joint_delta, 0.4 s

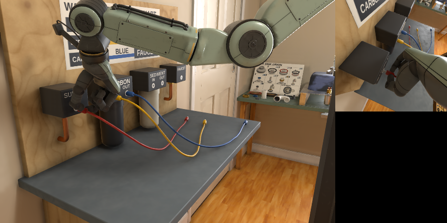R joints 39 43 63 -24 -101 127, 571 -505 1040, 42 -21 -88, -89 -29 -35, 1, tips 23 41 128, 24 68 131, 8 54 76, -13 52 67. Torso joints 780. Base. Camera 853 164 1251, -63 -73 -29, -76 65 0

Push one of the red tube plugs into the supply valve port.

R501502496500504500499t502516492i503483490m500500500r500500500 B500500500
